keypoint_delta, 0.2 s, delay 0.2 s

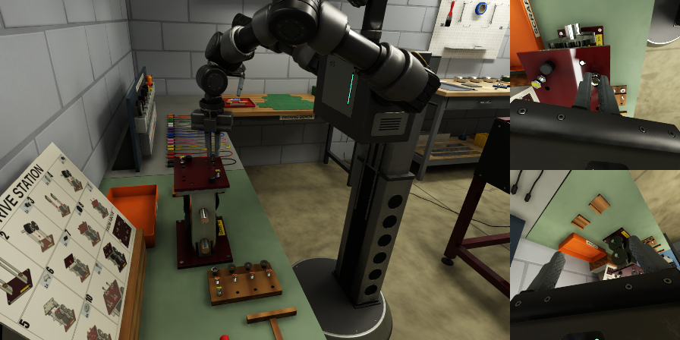R -108 271 1297, -15 88 -45, 95 0 -31, 100. L -108 356 850, 1 100 0, 100 -1 -7, 12. Camera 1394, 2 43 90, 100 -4 0

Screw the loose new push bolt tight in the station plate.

R500500500500500499500500499 L501499500504500479495500522
